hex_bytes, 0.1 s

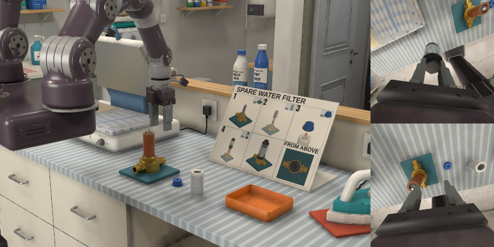R -79 452 1580, 0 100 0, 66 0 -75, 58. L -338 306 1747, 0 100 0, 23 0 -97, 32. Base. Camera 641, 0 27 96, 100 0 0

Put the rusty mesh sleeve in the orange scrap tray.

7E57278048008008006217FF7F9803800800800FFF800800800
